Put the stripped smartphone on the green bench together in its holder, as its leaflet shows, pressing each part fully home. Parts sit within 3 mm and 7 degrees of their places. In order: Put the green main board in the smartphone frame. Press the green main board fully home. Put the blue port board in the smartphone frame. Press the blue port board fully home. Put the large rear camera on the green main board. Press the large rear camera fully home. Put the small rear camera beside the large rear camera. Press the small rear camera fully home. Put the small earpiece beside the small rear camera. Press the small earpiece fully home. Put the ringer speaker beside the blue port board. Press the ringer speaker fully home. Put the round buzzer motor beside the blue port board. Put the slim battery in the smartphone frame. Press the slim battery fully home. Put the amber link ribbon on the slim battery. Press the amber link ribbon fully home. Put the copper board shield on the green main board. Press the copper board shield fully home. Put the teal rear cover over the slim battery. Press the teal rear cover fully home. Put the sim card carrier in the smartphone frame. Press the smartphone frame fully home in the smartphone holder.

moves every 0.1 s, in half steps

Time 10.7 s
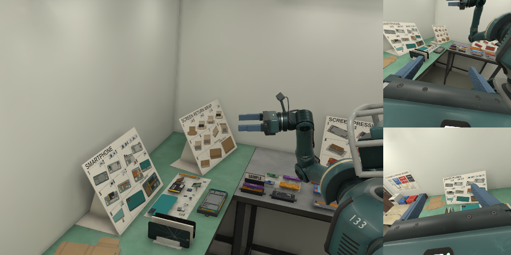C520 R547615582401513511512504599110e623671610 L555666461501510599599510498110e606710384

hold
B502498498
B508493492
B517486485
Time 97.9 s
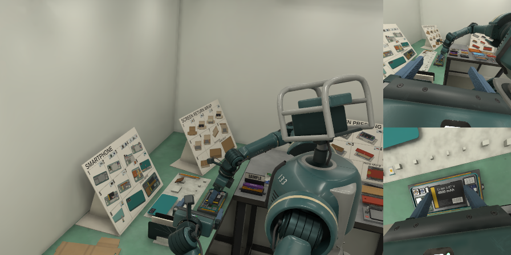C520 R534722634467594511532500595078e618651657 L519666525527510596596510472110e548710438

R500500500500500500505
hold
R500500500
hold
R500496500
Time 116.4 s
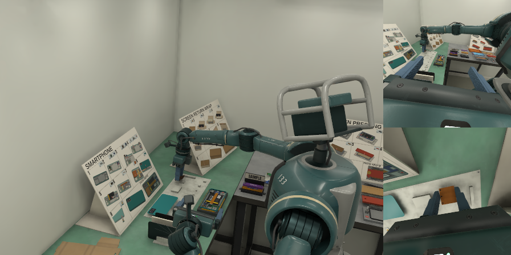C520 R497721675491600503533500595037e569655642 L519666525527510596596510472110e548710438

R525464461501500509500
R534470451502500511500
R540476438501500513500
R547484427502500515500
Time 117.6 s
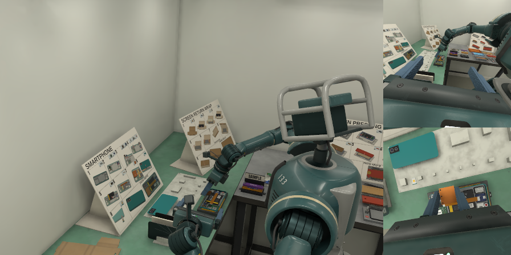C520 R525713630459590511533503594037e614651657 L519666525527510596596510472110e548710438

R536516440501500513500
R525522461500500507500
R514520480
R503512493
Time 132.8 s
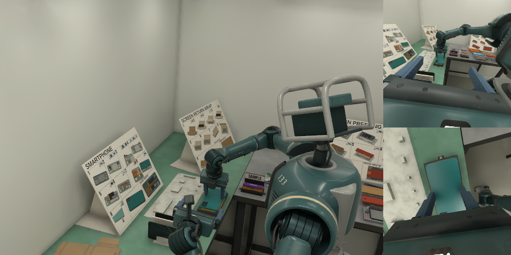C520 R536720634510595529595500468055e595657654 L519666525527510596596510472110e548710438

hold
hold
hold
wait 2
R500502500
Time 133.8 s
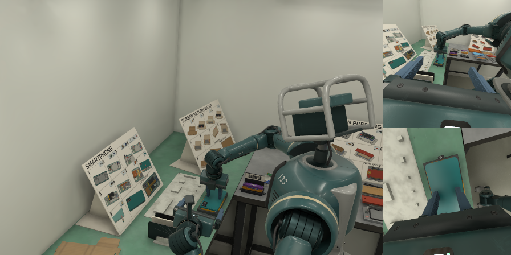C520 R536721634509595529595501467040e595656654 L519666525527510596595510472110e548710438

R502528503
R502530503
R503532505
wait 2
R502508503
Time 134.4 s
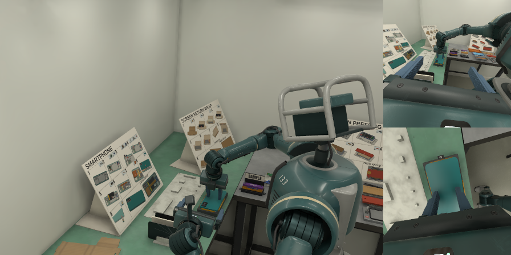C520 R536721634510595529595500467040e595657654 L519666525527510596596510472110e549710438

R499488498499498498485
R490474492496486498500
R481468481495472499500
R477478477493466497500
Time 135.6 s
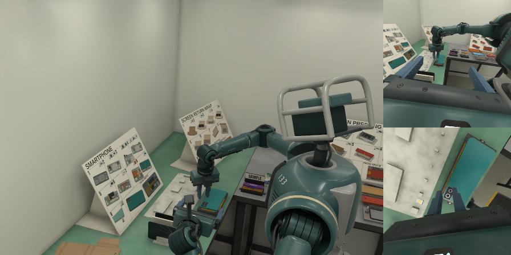C520 R522714621501599517593493536025e586655651 L519666525527510596596510472110e548710438

R477500477492464495500
R477502477491464496500
R477502477492462498500
R475502478493464497500
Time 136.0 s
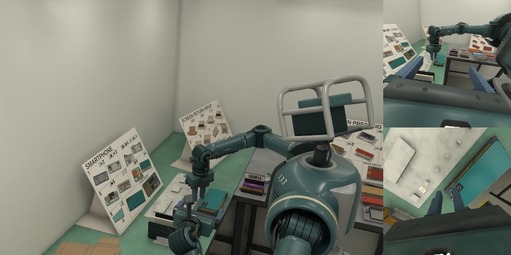C520 R517714616500599511579493561025e581655649 L519666525527510596596510472110e548710438

R474502476492464495500
R475504478491464496500
R477506477491464496500
R477508477491464496500
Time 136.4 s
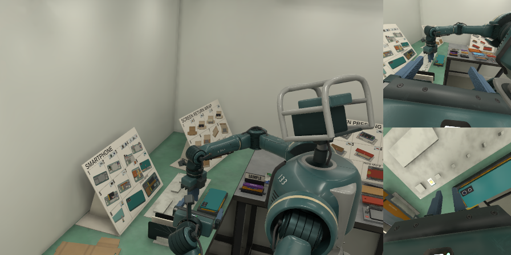C520 R512715611501600505559496580025e576656646 L519666525527510596596510472110e548710438

R475510475492464498500
R477514477493466497500
R480518479493468497500
R484524486495476499500
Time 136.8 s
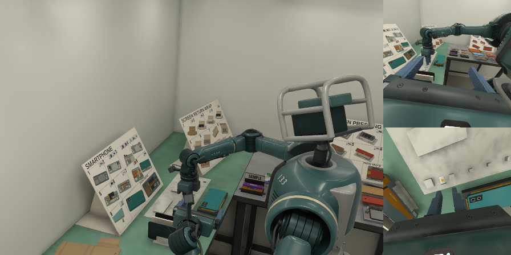C520 R507719607502600500538499593025e571658643 L519666525527510596596510472110e548710438

R490526492497486499500
R495518496499494498500
R499510498
hold
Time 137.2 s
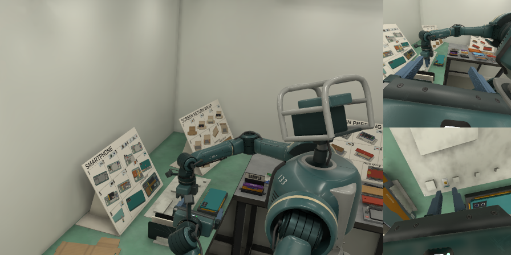C520 R506722606503600499533500594025e569659641 L519666525527510596596510472110e548710438

R500502500
hold
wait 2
R500510500500498500500
R500522500
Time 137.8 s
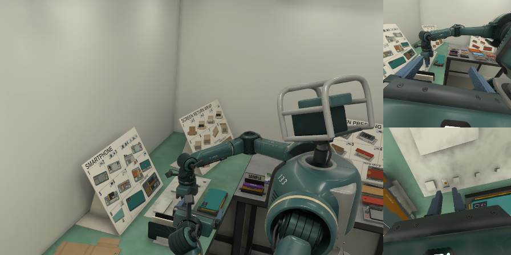C520 R506723606503600499533500594025e569660641 L519666525527510596596510472110e548710438

R501524502
R501520502
R502514499
R500508500
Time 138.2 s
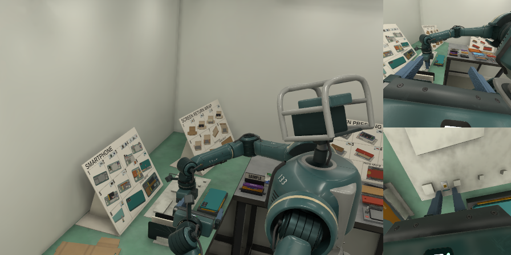C520 R506727606503600499533500594025e569662641 L519666525527510596596510472110e548710438

hold
R500502500
R500502500500500500485
hold
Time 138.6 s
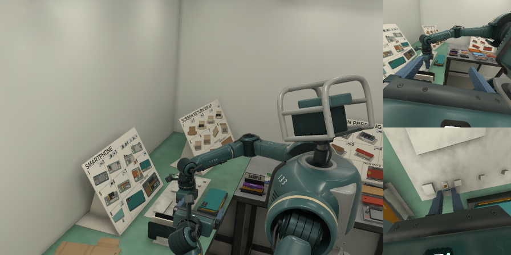C520 R506728606503600499533500595017e569662641 L519666525527510596596510472110e548710438

hold
hold
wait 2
R501482502
R506458506
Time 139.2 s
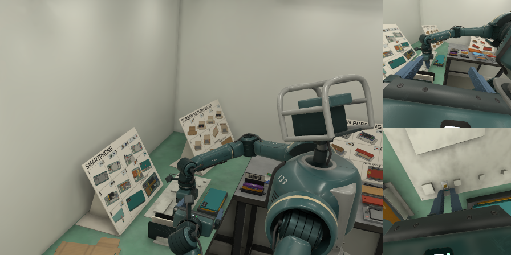C520 R506726606503600499533500595016e569661641 L519666525527510596596510472110e548710438

R526444519
R550444533499500503500
R568456545
R579472553
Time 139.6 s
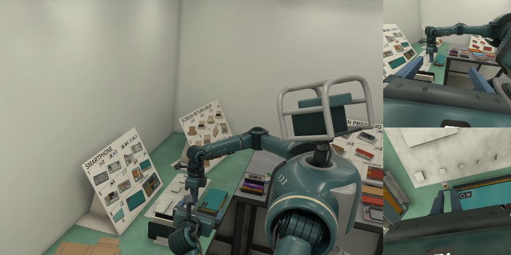C520 R516715612501600499533500594016e580656648 L519666525527510596596510472110e548710438

R583486555
R584494557500500500500
R584498557
R584502557
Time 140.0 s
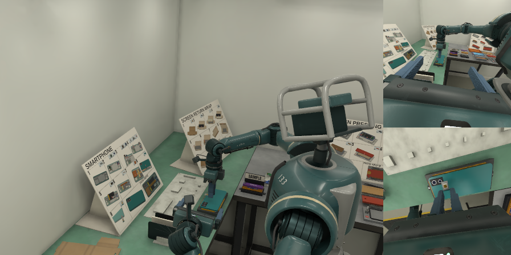C520 R534713624501600499533501594016e601653655 L519666525527510596596510472110e548710438

R584506557502498499500
R582510558501498502500
R576520552501500502500
R565530545
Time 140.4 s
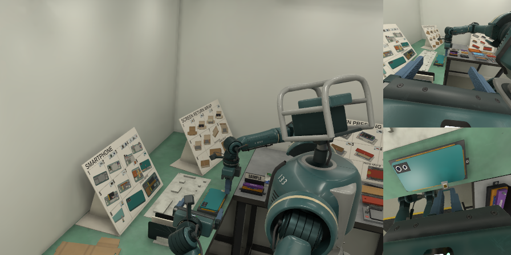C520 R552715636500600500532500595016e623650656 L519666525527510596596510472110e548710438

R539538525
R515538509
R502526503
R500512500
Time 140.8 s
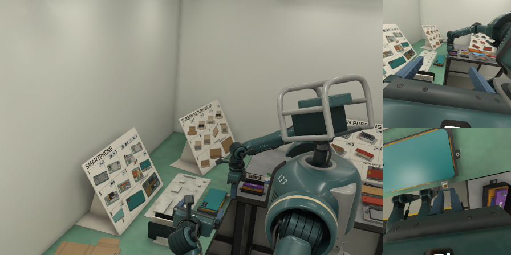C520 R557723640500600500532500595016e628649655 L519666525527510596596510472110e548710438

R500504500
hold
hold
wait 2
R496500500
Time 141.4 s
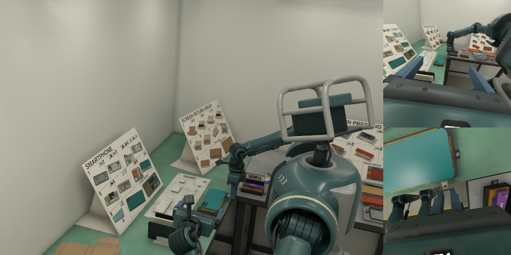C520 R557723640500600500532500595016e627650655 L519666525527510596596510472110e548710438

R492500502
R490500503500498500500
R492500502
R492500502
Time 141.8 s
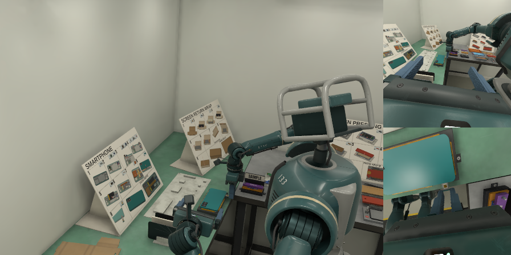C520 R555723641500600500531500595016e626650656 L519666525527510596596510472110e548710438

R494500501
R497500502
hold
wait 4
R502500499
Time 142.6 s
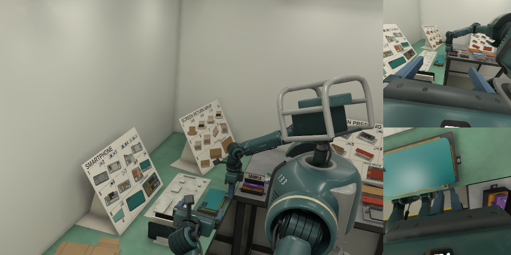C520 R555723641500600500531500595016e625650656 L519666525527510596596510472110e548710438

hold
hold
hold
R494500501
R489500502
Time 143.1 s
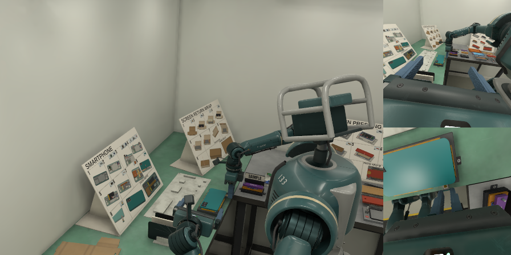C520 R554723641500600500531500595016e625650656 L519666525527510596596510472110e548710438

R488500503
R490500503
hold
R498500501500500500510
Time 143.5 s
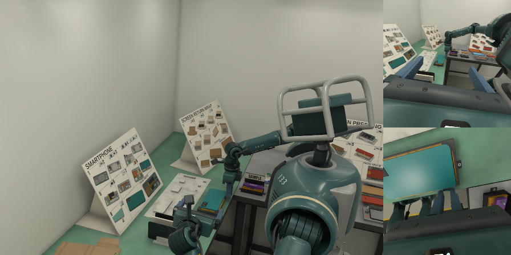C520 R552723641500600500531500595016e623651656 L519666525527510596596510472110e548710438

R500500500500500500505
hold
R500500500
hold
R508502498500502500500
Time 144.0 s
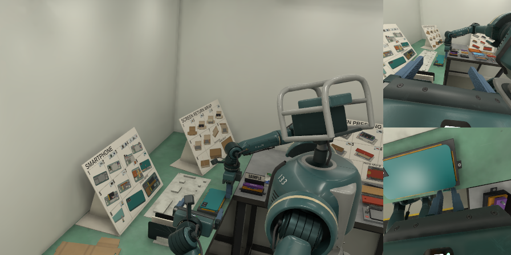C520 R553723641500600500532500595021e623651656 L519666525527510596596510472110e548710438

R513502494
R511500495
R506500499
hold
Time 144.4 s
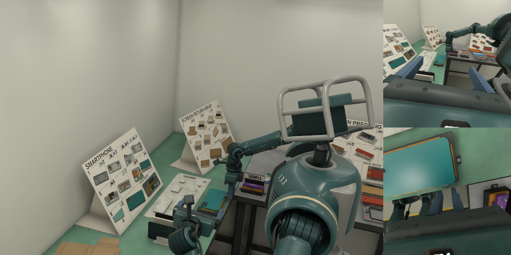C520 R555723641500600500532500595021e625650656 L519666525527510596596510472110e548710438

hold
R500500500500500500479
hold
hold
hold
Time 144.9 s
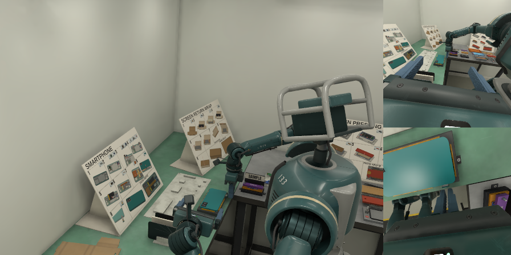C520 R555723641500600500532500595001e625650656 L519666525527510596596510472110e548710438

hold
hold
R498500501
R494500501
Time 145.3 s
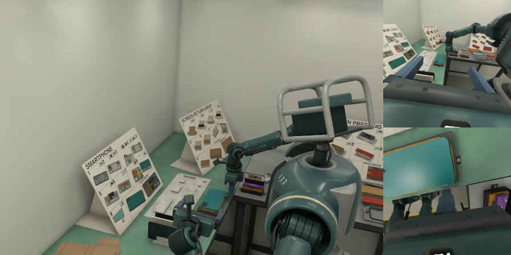C520 R554723641500600500532500595000e625650656 L519666525527510596596510472110e548710438

R492500502
R490500503
R489500505
R488500503
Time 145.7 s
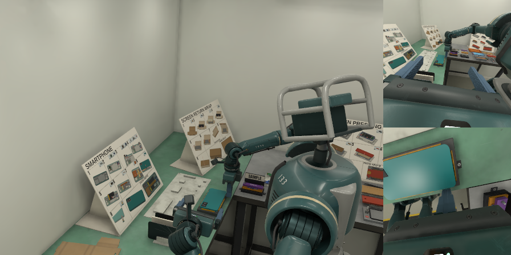C520 R552723642500600500532500595000e623651656 L519666525527510596596510472110e548710438

R490500503
R494500501
R496500500
hold
hold
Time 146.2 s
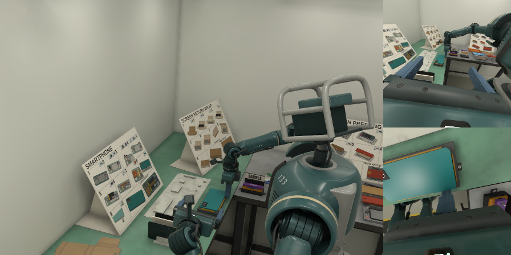C520 R551723642501600500532500595000e622651656 L519666525527510596596510472110e548710438

R508486498
R516470495501500502540
R513440494500500504540
R504416495501500506540
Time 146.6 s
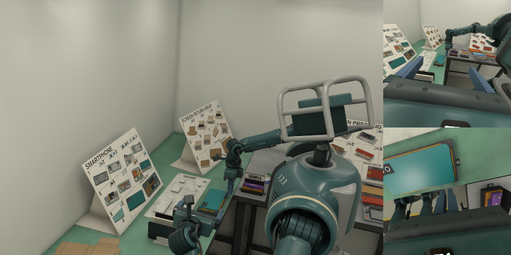C520 R553716641499600501532500595010e626649656 L519666525527510596596510472110e548710438

R497410495504500514540
R496422493506500522540
R494452490509500527540
R491484489510500529533
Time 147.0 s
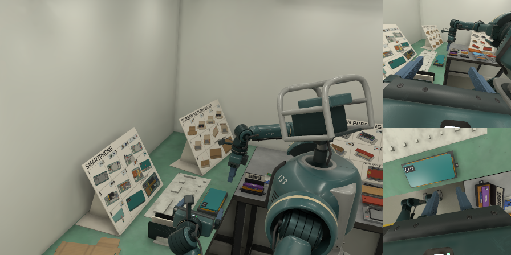C520 R553700639484599506532500595046e634646654 L519666525527510596596510472110e548710438

R493500493507500524500
R497504495504500518500
R498506497
R499506498
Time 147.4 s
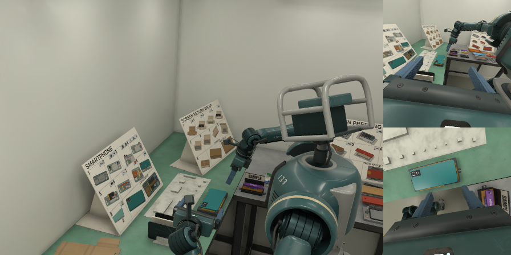C520 R552701638471595510532500595070e639644652 L519666525527510596596510472110e548710438

hold
R500502500
hold
hold
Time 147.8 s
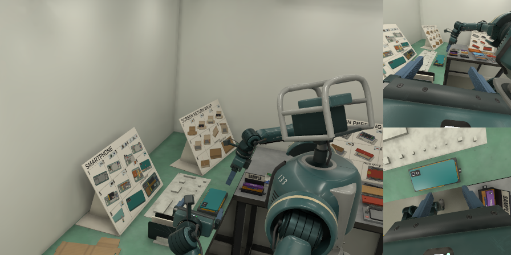C520 R551701638471595510532500595070e639644652 L519666525527510596596510472110e548710438

hold
hold
hold
hold
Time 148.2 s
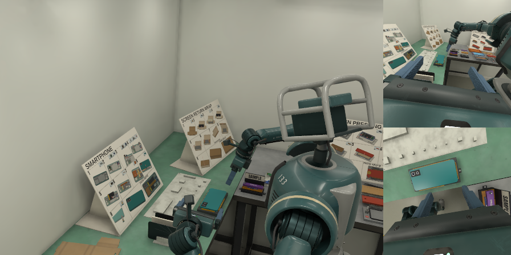C520 R551701638471595510532500595070e639644652 L519666525527510596596510472110e548710438

done
